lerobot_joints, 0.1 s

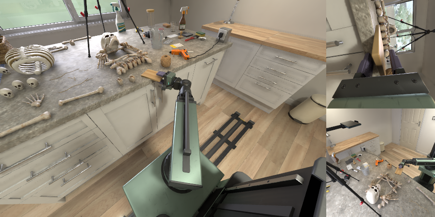R joints 47 12 12 90 -66 0, 513 -250 917, 95 32 0, 0 0 100, 42. Torso joints 446. Base. Camera 15 121 1324, 51 -41 -76, -63 -78 0
{"j1.pos": 46.8, "j2.pos": 11.6, "j3.pos": 11.6, "j4.pos": 90.1, "j5.pos": -65.5, "j6.pos": 0.0, "grip.pos": 45, "t1.pos": 446.4, "forward.pos": 0.0, "left.pos": 0.0, "turn_left.pos": 0.0}

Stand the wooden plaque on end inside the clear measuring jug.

{"j1.pos": 46.2, "j2.pos": 11.1, "j3.pos": 11.1, "j4.pos": 90.0, "j5.pos": -64.3, "j6.pos": 0.0, "grip.pos": 45, "t1.pos": 446.4, "forward.pos": 0.0, "left.pos": 0.0, "turn_left.pos": 0.0}
